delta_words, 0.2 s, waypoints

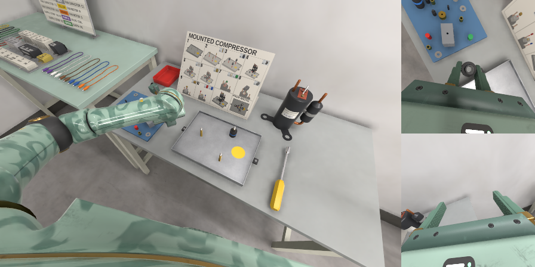R 638 312 136, 59 28 76, 77 6 -63, 110. L -132 486 414, -20 85 49, 93 0 38, 29. Base. Head 14 55. Camera 604, 0 82 57, 100 0 0

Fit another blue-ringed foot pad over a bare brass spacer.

L right 52 up 2 near 19 cw 8 close 29 B500500500
